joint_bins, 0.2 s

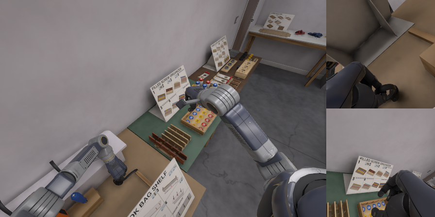R joints 53 50 -63 118 26 -86 33, 521 -213 1285, 26 0 -97, 97 0 26, 14, tips 15 27 124, 15 67 126, 7 44 74, -10 40 66, -21 39 60. L joints 26 41 -69 41 70 -91 -135, 410 164 919, 0 0 -100, 83 55 0, 0, tips 15 -40 124, 17 -50 125, 6 -44 64, -10 -41 57, -21 -40 52. Torso joints 845. Base. Camera 114 -17 1708, 69 -14 -71, -20 -98 0

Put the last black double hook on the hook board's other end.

128 128 128 128 128 128 128 37 128 128 128 128 128 128 128 128 128 128 128 128 128 128 128 128 128 127 128 127 127 130 0 128 128 128 128 128 128 128 127 128 127 127 128 128 127 127 128 128 128 128
